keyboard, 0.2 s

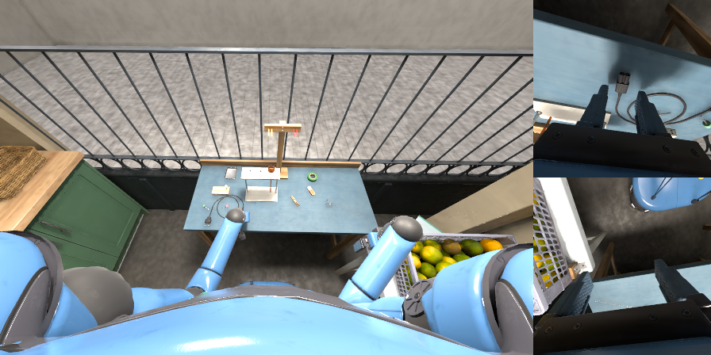R 405 740 182, 0 100 0, -100 0 2, 94. L -131 901 381, -2 92 40, -100 0 -4, 42. Base. Head 1 55. Camera 941, 0 82 58, 100 0 0

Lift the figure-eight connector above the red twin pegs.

L> f15 w1 i2
